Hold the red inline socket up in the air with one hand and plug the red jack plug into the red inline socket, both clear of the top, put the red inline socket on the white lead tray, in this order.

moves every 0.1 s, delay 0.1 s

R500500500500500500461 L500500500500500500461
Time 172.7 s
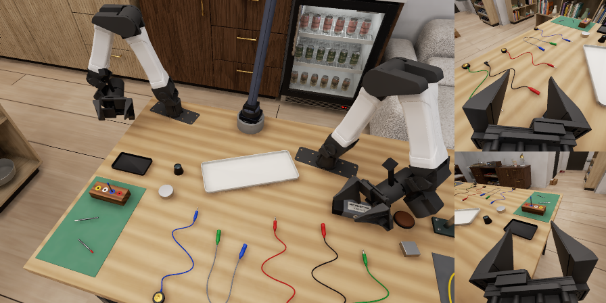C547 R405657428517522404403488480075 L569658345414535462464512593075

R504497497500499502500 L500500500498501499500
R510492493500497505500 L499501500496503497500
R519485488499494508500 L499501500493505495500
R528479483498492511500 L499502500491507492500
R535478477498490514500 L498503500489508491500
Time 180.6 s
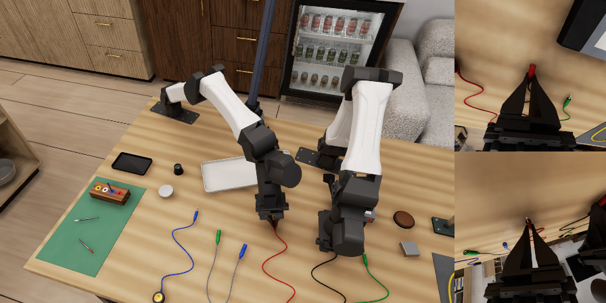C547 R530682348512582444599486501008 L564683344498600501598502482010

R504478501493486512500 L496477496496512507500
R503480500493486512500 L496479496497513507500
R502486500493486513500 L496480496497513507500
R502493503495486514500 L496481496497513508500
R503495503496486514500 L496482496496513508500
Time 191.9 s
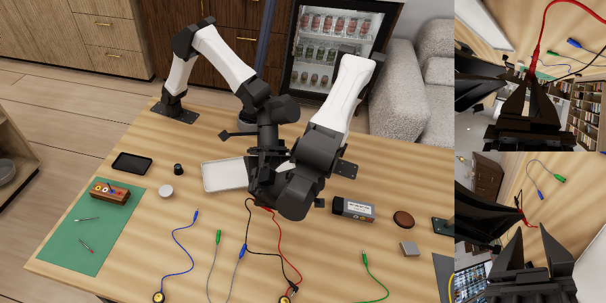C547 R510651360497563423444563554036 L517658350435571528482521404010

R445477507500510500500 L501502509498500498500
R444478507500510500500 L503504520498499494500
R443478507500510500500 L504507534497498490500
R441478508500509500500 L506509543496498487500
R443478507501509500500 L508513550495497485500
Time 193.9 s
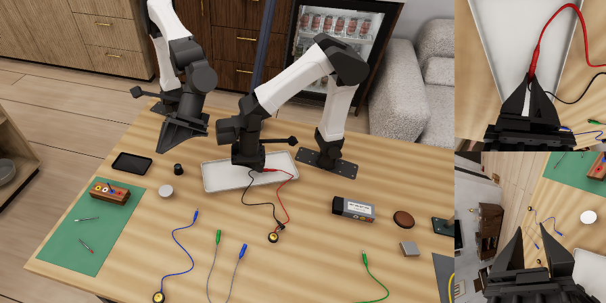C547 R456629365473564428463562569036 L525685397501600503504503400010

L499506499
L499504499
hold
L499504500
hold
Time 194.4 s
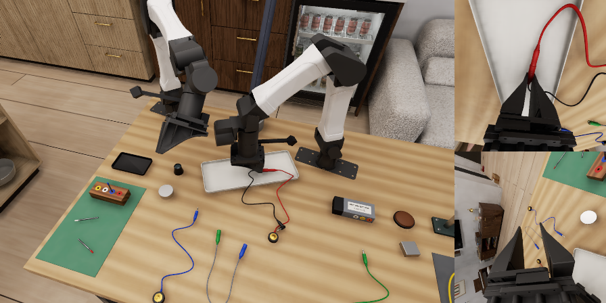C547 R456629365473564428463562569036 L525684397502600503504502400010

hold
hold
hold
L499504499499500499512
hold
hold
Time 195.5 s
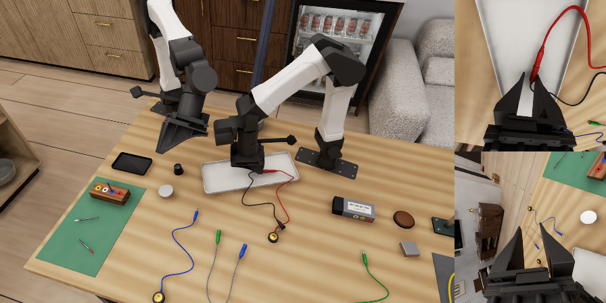C547 R456629365473564428463562569036 L526682397501600502504502400026

L507463501498500512500
L512462502498500515500
L517465502498500517500
L520471502498500516500
L520477502498500515500
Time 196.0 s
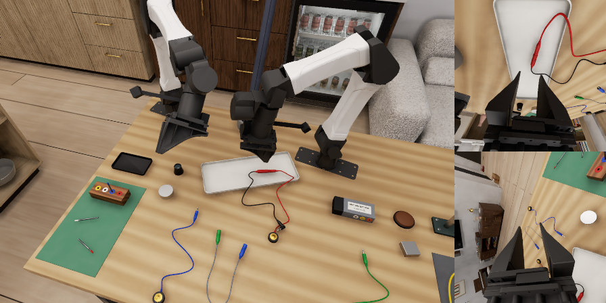C547 R456629365473564428463562569036 L530666398478597499504500400037

L519481502498499513500
L516484502498499512500
L513487502498499509500
L510491501499500507500
L506496501
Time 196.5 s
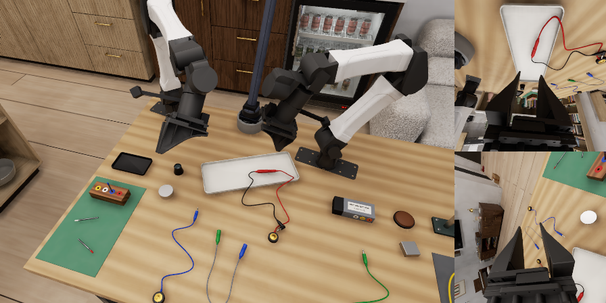C547 R456629365473564428463562569036 L538656399457590496505498400037

L503499501
hold
hold
hold
hold
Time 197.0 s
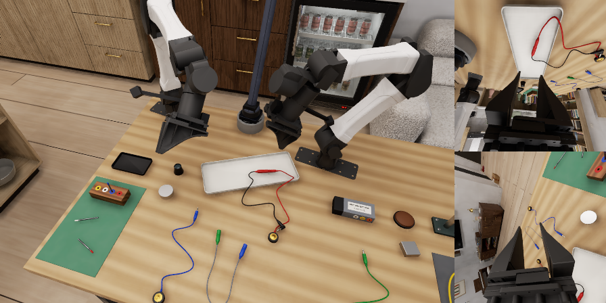C547 R456629365473564428463562569036 L538656399456590496505498400037

hold
hold
hold
hold
hold
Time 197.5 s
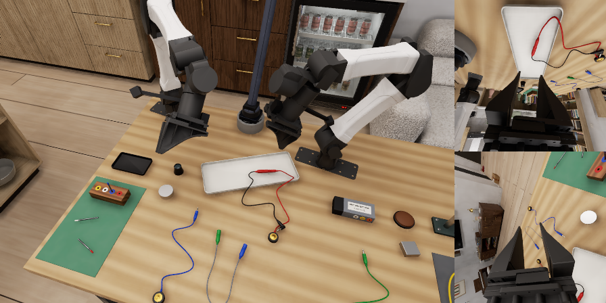C547 R456629365473564428463562569036 L538656399456590496505498400037

done
